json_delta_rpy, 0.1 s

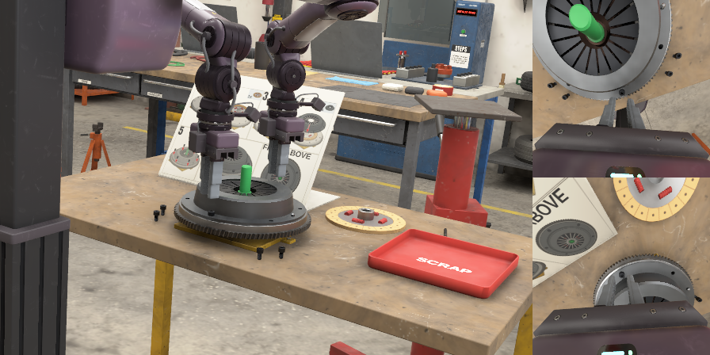R 533 -97 908, 0 0 -100, -43 -90 0, 20. L 289 -95 906, 0 0 -100, -43 -90 0, 20. Base. Camera -870 -909 1296, 83 50 -24, 53 -84 9

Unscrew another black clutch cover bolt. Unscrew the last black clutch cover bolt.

{"right": {"position": {"x": 0.1, "y": -0.6, "z": -0.1}}, "left": {"grip": 0.17}}
